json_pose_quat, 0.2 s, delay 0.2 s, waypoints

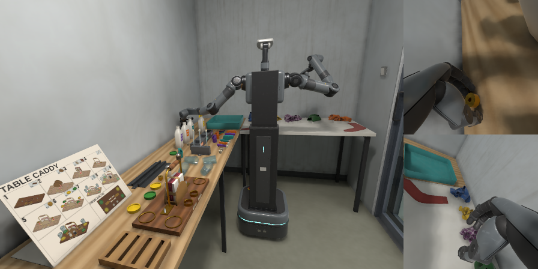R 439 -348 440, 0 0 -100, 71 71 0, 46, tips 17 15 124, 26 78 125, 6 78 125, -15 78 121. L 191 785 23, -10 14 -99, -94 -33 5, 42, tips 17 -18 123, 26 -76 125, 6 -76 124, -13 -40 67. Base. Camera -1689 9 545, 92 29 -27, 28 -96 -6
{"right": {"position": [0.439, -0.348, 0.440], "rotation": [0.000, 0.383, 0.924, 0.001], "gripper": 0.046, "thumb": [0.017, 0.015, 0.124], "index": [0.026, 0.078, 0.125], "middle": [0.006, 0.078, 0.125], "ring": [-0.015, 0.078, 0.121]}, "left": {"position": [0.191, 0.785, 0.023], "rotation": [0.029, -0.811, 0.579, 0.080], "gripper": 0.042, "thumb": [0.017, -0.018, 0.123], "index": [0.026, -0.076, 0.125], "middle": [0.006, -0.076, 0.124], "ring": [-0.013, -0.040, 0.067]}, "base": [0.000, 0.000, 0.000]}

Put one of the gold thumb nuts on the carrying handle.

{"right": {"position": [0.438, -0.350, 0.440], "thumb": [0.017, 0.016, 0.124], "middle": [0.006, 0.078, 0.124]}, "left": {"position": [0.191, 0.785, 0.024], "rotation": [0.031, -0.808, 0.583, 0.081], "gripper": 0.032, "thumb": [0.017, -0.023, 0.123], "index": [0.026, -0.071, 0.125], "middle": [0.006, -0.072, 0.124]}}
